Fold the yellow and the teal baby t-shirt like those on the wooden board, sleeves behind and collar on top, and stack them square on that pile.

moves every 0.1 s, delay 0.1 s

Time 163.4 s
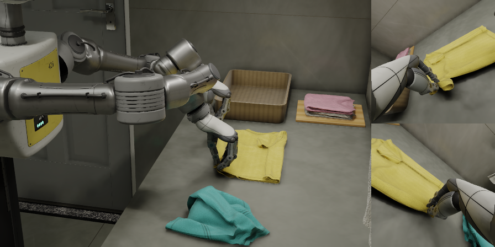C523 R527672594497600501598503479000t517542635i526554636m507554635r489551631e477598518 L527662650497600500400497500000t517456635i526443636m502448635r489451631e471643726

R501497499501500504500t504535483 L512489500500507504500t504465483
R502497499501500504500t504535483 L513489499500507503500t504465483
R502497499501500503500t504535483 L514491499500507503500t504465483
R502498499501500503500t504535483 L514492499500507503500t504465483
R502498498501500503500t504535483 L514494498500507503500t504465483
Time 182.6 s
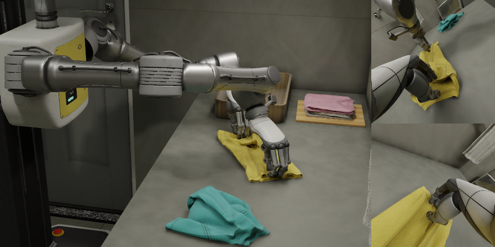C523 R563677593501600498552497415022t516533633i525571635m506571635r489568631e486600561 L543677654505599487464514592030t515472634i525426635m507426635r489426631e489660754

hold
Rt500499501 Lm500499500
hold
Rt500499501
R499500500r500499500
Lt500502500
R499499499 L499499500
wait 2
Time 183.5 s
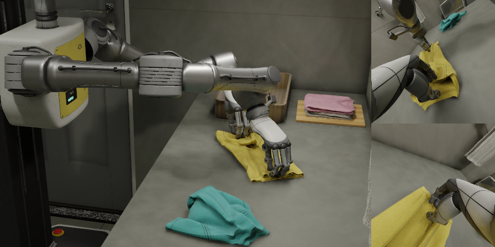C523 R564677592501600498555498416024t515531634i525571635m506571635r489567631e486600561 L542677654506599487461514591031t515473634i525426635m507426635r489426631e489661754

R499500500
Lm500501500
Le503494502
L499500499t500500499e508476512
Le511460518
Lt500499500e511455518
L499499500e511455514
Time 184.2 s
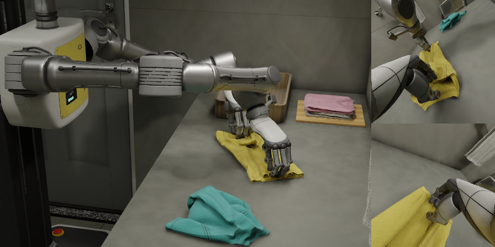C523 R564677593501600498555498416024t515531634i525571635m506571635r489566631e486600561 L542677654506599488461514591031t515473634i525426635m507427635r489426631e493646761

Le510455511
Lm500499500e510455506
Le509458503
Le508461500
Le507470497
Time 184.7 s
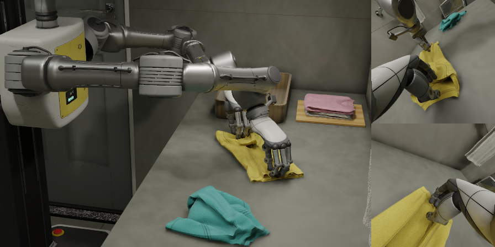C523 R564677593501600498555497416024t515531634i525571635m506571635r489566631e486600561 L542677654506599487461514591030t515473634i525426635m507426635r489426631e496627765

hold
hold
hold
hold
R501500500500498500500 L497500498500498500500
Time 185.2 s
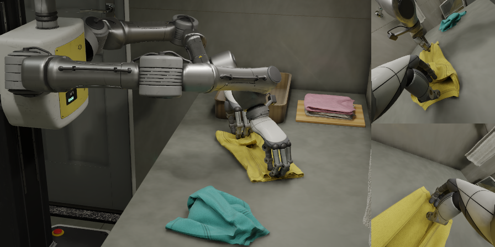C523 R564677593501600498555497416024t515531634i525571635m506571635r489566631e486600561 L542677654506599487461514591030t515472634i525426635m507426635r489426631e498619765

R503500501500496500500 L495500497500496500500
R505500503500494500500 L491501496500494500500
R507501503500492499500 L489502495500492500500
R509501504500489499500 L487502493500489500500
R510501505500488500500 L486501492500488500500
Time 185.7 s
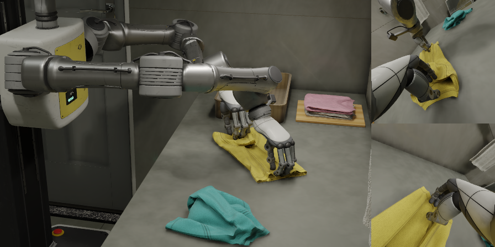C523 R568677594502600498565497424024t515531634i525571635m506571635r489566631e486600561 L538677652507599488450514585030t515472634i525426635m506426635r489426631e497626765

R511501506500488500500 L485501491500488500500m500501500
R511501507500487499500 L486502491500488500500
R510501508500487499500 L486501491500487500500
R509500508501487499500 L486501490500487500500
R509501509501488500500 L487501489500487500500m500500501
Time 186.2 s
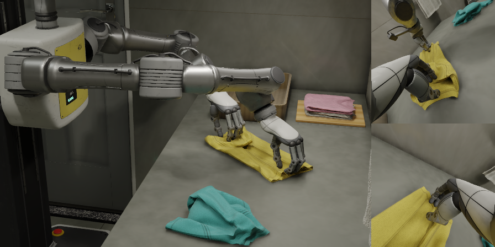C523 R573677598502600498579497439024t515531634i525571635m506571635r489566631e486601561 L532677648510599489433514573029t515472634i525426635m506427635r489426631e498634761

R508501509500488500500 L488501489500488500500t500502500
R508500510500487499500 L488501488500488500500e508512478
R508500511500487499500 L488501488501487500500
R507501511501487499500 L488501487501487500500
R506500511501487499500 L489501487500488500500t500501501
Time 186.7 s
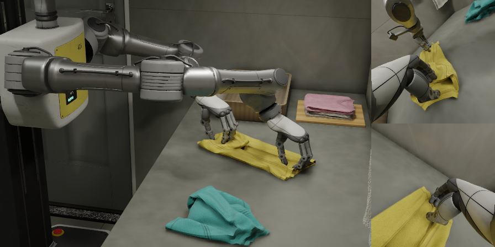C523 R578677603502600498591498459025t515531634i525571635m506571635r489566631e487603562 L526677643512599492418514555030t515473634i525426635m506427636r489426631e501641751

R505500512500488499500 L490501487500488500500
R505501513500488500500 L490501487501488500500m500499500
R505500513500487500500 L491502486501487500500
R504500512501487499500 L492502486500487500500
R503501513501487499500 L492502486500488500500
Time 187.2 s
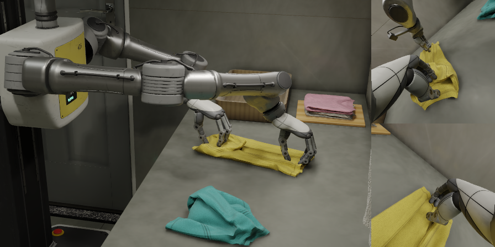C523 R581677611502600499599498484025t515531634i525571635m506571635r489566631e487606563 L522677636514599495406515532030t515472634i525426635m506426636r489426631e505649733

R502500513501488500500 L493502486501488500500
R502500513500489500500 L494502487501489500500m500500499e503506470
R501501511500490500500 L495502488500490500500t500502500e502504474
R500500509501493499500 L496502491500493500500t500503500
R500500506501495499500 L497502494501495500500
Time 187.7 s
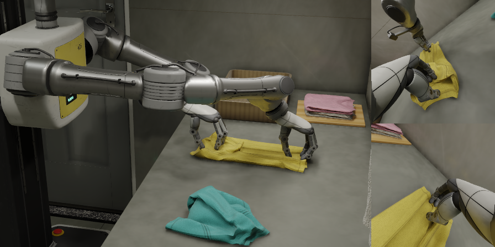C523 R583677616502600500600498502025t515531634i525571635m506571635r489566631e488608564 L519677630514599497402514515029t515471634i525426635m506426635r489426631e506652720

L498502497m500500501
R499500501500499500500 L499501498500499500500
hold
hold
hold
R499495499 L499496500500501501500t499505500i500498500m501497500r500498500e502494500
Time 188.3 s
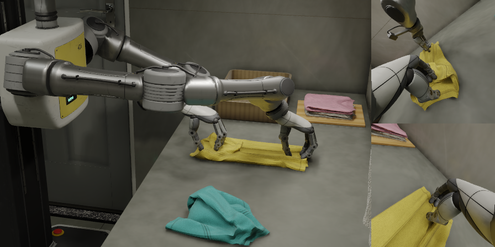C523 R583677618502600500600498506025t515531634i525571635m506571635r489566631e488609565 L519677629514599498402514512030t515473634i525426635m506426635r489426631e506652716

R498488499500501500500t500498500i500502500m500502500r500503500 L499490501t499507500i500496500m501495500r500496500e506485503
R497479499500502500500t499495500i500504500m500505500r500508500 L499482502501502502500t499504500m501495500e510475504
R495474498500503500500t499494500i500506500m500506500r500511500 L499477503501503503500t500501500m500498500e512469506
R492476496500503501500t499495500 L499479505501503503500t500498500e510472509
R489480494500502501500 L500484506500503503500m499501500e506477511
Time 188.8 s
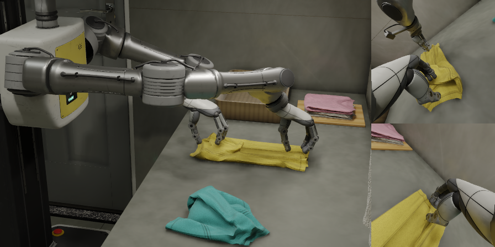C523 R582670617502600500600498503033t515526634i525575635m506575635r489574631e487604563 L519671630511599499402511515040t514478634i525422635m507421635r489422632e510643718

R482484492 L500488508500504503500e503482514
R475487490500501501500 L500490509500504502500e503481517
R468488489500502501500 L500492511501504501500e502482518
R464489489 L500493512501504501500e500485517
R461491490500501501500 L500494512500503502500e498491517
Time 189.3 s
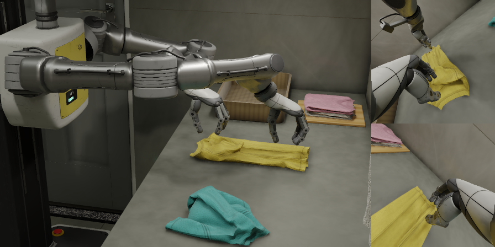C523 R572662612502600500600498500038t514524634i525578635m506577635r489578631e482596553 L519664634507600499403507521038t514476634i525422635m506422635r489422632e512632725

R459493491500501501500 L500495512500503502500e497494517
R460495494500502502500 L501497511500504501500e497494518
R461496497 L500497510500504501500e497495516
R463498500 L500498509501503501500e497499512
R465499502500501501500 L500499507501502501500e497501509
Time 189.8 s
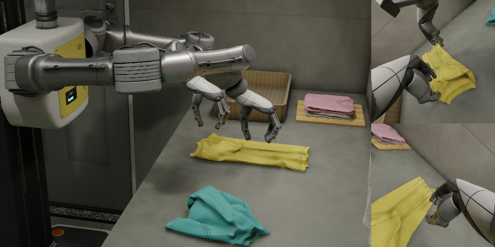C523 R549658608501600500600499497038t514524634i525578635m506577635r489578631e472588539 L520662641504600499404504529038t514476634i525422635m506422635r489422632e511628735

R466501504 L500500507500502501500e497499509
R467502504499501501500 L499500507
R467502505499501501500 L499499506500501501500
R466502505500501501500 L499499505501501501500
R465504506500501501500 L499500505501502501500
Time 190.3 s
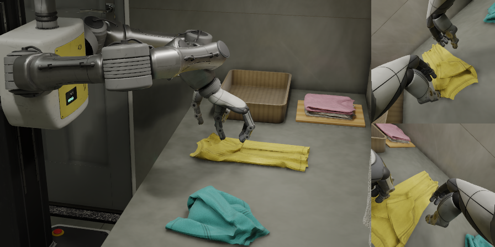C523 R533659610501600500600499495038t514524634i525578635m506577635r489578631e469586536 L520663644502600499405502531038t514476634i525422635m506422635r489422632e510627739

R466506506500501501500 L499501504
R469506506 L499501504500501501500
R473506505 L499501503
R479505504 L499501502500501500500
R485504503500501500500 L499501502500501500500
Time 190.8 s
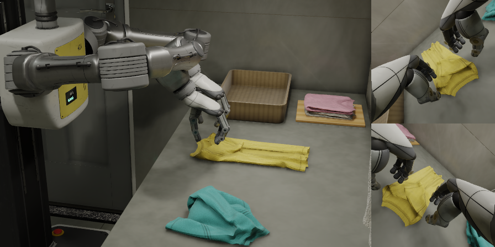C523 R516662613500600500600500494038t514524634i525578635m506577635r489578631e468586534 L520663646500600500406501533038t514476634i525422635m506422635r489422632e509627742

R492502502
R497500501
hold
hold
R499500501t500498500i500502500m500502500r500502500 L499501499t500502500i500498500m500498500r500498500
R498502502 L499502499
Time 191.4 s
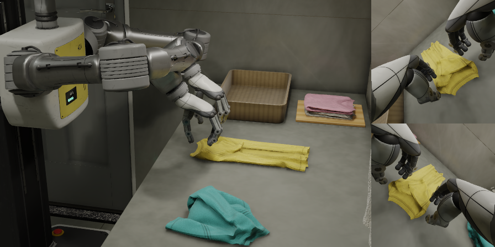C523 R513664614500600500600500493038t514524634i525578635m506577635r489578631e468586534 L520664647500600500406500534038t514476634i525422635m506422635r489422632e508627743

R498504503500499499500r500502500 L500504499500501499500
R498505504500499498500 L500505499499501498500
R497507505500499498500 L500506499499501498500
R497508505499499498500 L499507499499501498500
R498508504499499497500 L499509499499501497500
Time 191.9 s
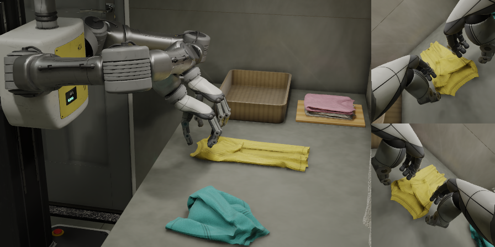C523 R512667616503600500600497495041t514522634i525580635m507579635r489580631e470588536 L520667646503600499407503536042t514478634i525420635m506420635r489420632e508630743

R498508504500499497500 L500509499499501497500
R498508503500499498500 L500508499499501498500
R498508501500499498500 L499508499499501498500
R499508500 L499509500
R499509500 L499509500
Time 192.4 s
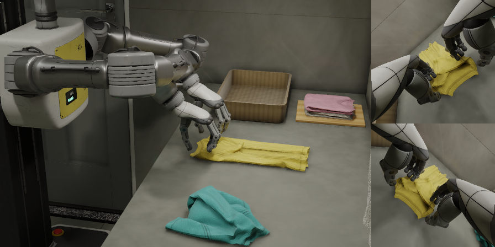C523 R512671617507600500600493496041t514522634i525580635m507579635r489580631e472592537 L520672645507600497408507537042t514478634i525420635m506420635r489420632e506635744

R499509500 L499509500
R499509500 L499509500
R499508500 L499508500
R499507500 L499506500
R499505500 L499505500
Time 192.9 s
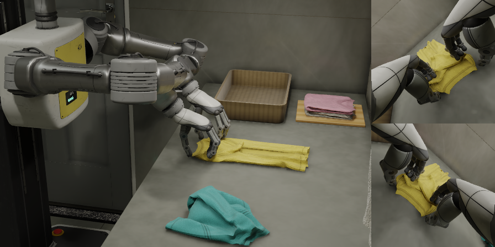C523 R512676617507600500600493497041t514522634i525580635m506579635r489580631e473595538 L520676645507600497408507537042t514478634i525420635m506420635r489420632e505638744

R499503500 L499504500
R499502500
hold
Rt500499500
hold
Rt500501500i500499500m500499500r500498500 Lt500498500i500502500m500501500r500502500
